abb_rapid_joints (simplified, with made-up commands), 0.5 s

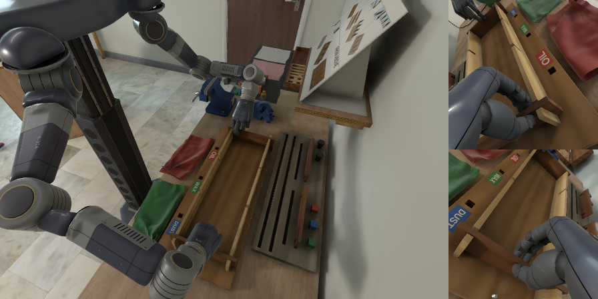R joints 54 71 -87 48 114 -85 -101, 513 -334 80, -1 5 -100, 0 100 5, 4, tips 15 37 124, 24 56 125, 6 56 125, -10 43 55, -22 42 51. L joints 52 44 -66 83 78 -89 -71, 454 163 78, 0 -5 -100, 0 100 -5, 3, tips 16 -36 124, 24 -54 126, 9 -54 125, -10 -43 56, -22 -42 51. Torso joints 692. Base. Camera 642 -518 720, -23 64 -74, 94 35 1
T_ROB_R: MoveAbsJ [53.8,71.0,-87.4,47.8,113.8,-85.1,-100.7], v10, fine, tool0;
T_ROB_R: g_MoveTo 3.7;
T_ROB_R: Set_thumb [15.3,37.5,124.2];
T_ROB_R: Set_index [24.0,56.1,125.3];
T_ROB_R: Set_middle [6.4,56.2,124.6];
T_ROB_R: Set_ring [-9.9,43.1,55.5];
T_ROB_R: Set_little [-21.8,41.7,50.6];
T_ROB_L: MoveAbsJ [51.7,43.5,-66.1,82.8,78.0,-88.7,-71.2], v10, fine, tool0;
T_ROB_L: g_MoveTo 3.2;
T_ROB_L: Set_thumb [16.0,-36.1,124.4];
T_ROB_L: Set_index [23.9,-54.4,125.6];
T_ROB_L: Set_middle [9.4,-54.1,125.0];
T_ROB_L: Set_ring [-9.9,-43.0,55.9];
T_ROB_L: Set_little [-21.8,-42.2,50.6];
Set_torso [691.5];
Set_base [0.0,0.0,0.0];

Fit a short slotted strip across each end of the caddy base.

T_ROB_R: MoveAbsJ [53.6,71.1,-87.4,47.5,113.9,-85.2,-100.8], v10, fine, tool0;
T_ROB_R: g_MoveTo 0.0;
T_ROB_R: Set_thumb [17.1,57.1,116.8];
T_ROB_R: Set_index [21.9,46.1,121.3];
T_ROB_R: Set_middle [5.6,45.8,119.6];
T_ROB_R: Set_ring [-10.0,42.9,55.6];
T_ROB_R: Set_little [-21.1,40.9,51.3];
T_ROB_L: MoveAbsJ [51.6,43.2,-66.2,82.1,77.7,-88.3,-71.8], v10, fine, tool0;
T_ROB_L: g_MoveTo 0.0;
T_ROB_L: Set_thumb [20.1,-61.1,113.3];
T_ROB_L: Set_index [20.9,-43.3,120.6];
T_ROB_L: Set_middle [5.3,-39.1,116.9];
T_ROB_L: Set_ring [-10.0,-43.3,55.9];
T_ROB_L: Set_little [-21.2,-41.8,50.8];
Set_base [0.3,0.1,0.0];
